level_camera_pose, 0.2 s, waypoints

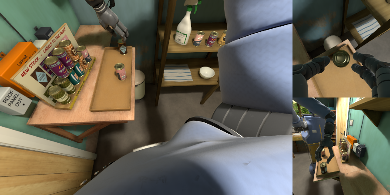R -167 372 684, 22 90 37, 85 0 -52, 54, tips 0 -39 177, 15 38 178, -15 37 178. Base. Camera 500, 0 84 54, 100 0 0
R458593421522590537585500448054t500500500i500500500m500500500 B500500500

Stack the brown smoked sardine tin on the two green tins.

R458595421522590537585500448054
